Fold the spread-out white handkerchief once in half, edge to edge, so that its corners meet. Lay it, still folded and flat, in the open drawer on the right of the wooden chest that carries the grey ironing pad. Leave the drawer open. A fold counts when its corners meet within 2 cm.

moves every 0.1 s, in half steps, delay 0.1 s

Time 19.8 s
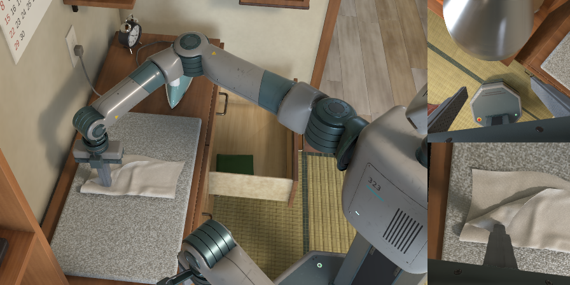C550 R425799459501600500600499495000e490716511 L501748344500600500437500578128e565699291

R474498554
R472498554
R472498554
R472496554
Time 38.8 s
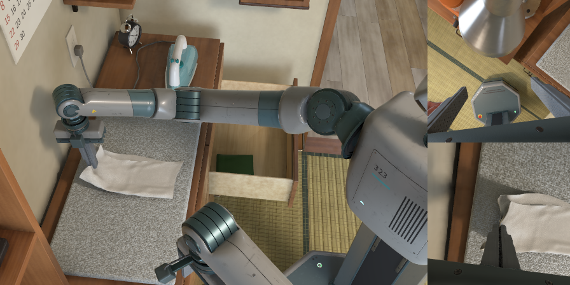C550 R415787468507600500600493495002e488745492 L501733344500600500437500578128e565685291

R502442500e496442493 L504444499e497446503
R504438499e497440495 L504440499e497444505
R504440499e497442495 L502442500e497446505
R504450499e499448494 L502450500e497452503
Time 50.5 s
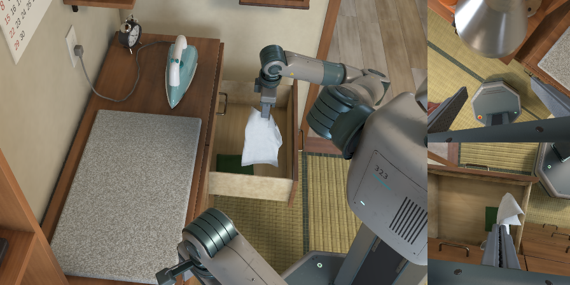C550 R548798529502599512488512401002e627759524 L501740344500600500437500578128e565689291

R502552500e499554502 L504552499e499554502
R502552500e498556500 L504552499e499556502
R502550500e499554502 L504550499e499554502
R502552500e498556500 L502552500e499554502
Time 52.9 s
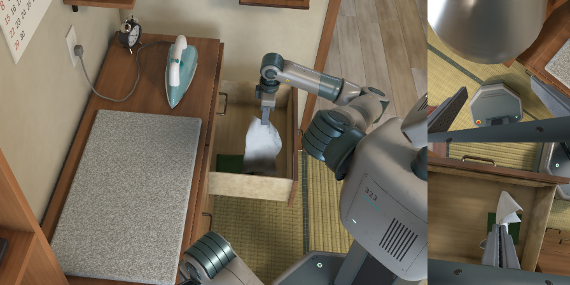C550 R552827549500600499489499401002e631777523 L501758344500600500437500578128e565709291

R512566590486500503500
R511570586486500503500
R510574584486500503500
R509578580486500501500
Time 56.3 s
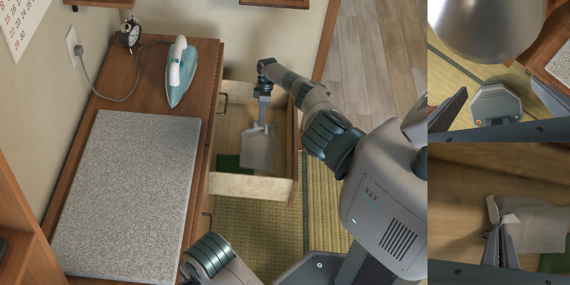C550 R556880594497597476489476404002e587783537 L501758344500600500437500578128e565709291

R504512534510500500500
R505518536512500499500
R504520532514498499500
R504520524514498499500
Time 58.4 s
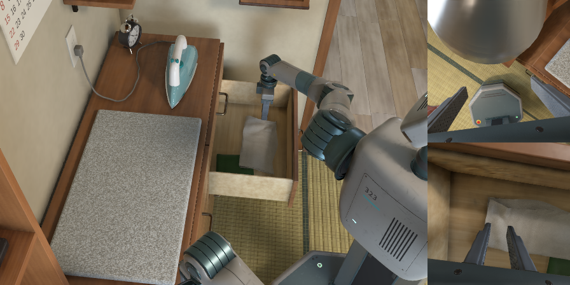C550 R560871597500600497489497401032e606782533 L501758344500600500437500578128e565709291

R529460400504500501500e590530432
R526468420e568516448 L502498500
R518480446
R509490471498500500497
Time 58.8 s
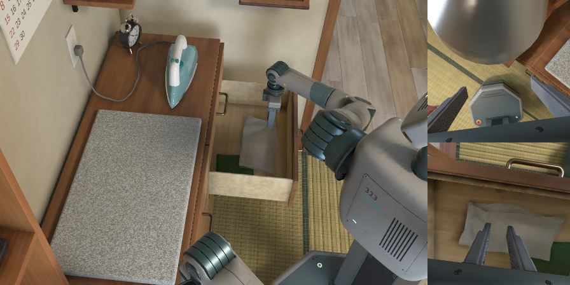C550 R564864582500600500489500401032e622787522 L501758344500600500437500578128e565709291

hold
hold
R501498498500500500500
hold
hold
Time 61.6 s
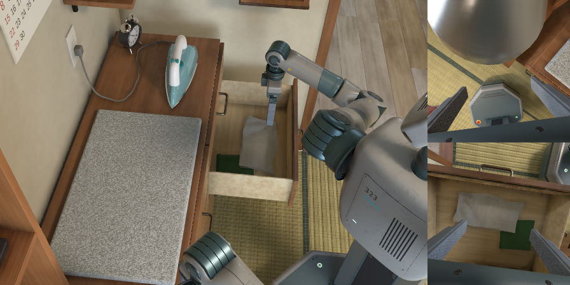C550 R558826563500600499489499401128e629781522 L501758344500600500437500578128e565709291

done
